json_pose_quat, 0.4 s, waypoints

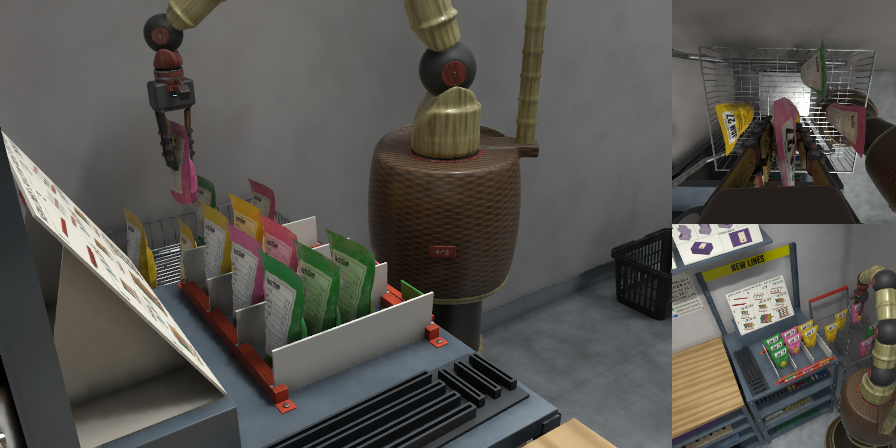R 172 -606 164, 0 0 -100, -70 72 0, 28. Base. Camera 1493 -22 600, -90 -15 -40, -15 99 -3
{"arm": {"position": [0.172, -0.606, 0.164], "rotation": [0.001, 0.375, -0.927, 0.002], "gripper": 0.028}, "base": [0.000, 0.000, 0.000]}

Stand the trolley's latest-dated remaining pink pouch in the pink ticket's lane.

{"arm": {"position": [0.259, -0.485, 0.213], "rotation": [-0.003, 0.375, -0.927, -0.004], "gripper": 0.027}}
